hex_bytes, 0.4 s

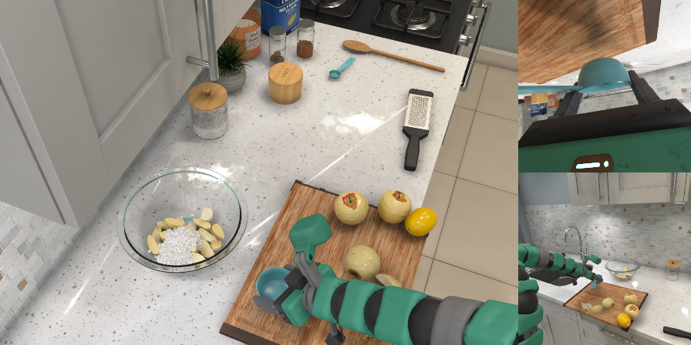R 15 973 555, -56 63 53, -68 1 -74, 77. Camera 1973, -1 76 65, 100 2 0

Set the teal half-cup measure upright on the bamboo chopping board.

9427FB8E480380280A623
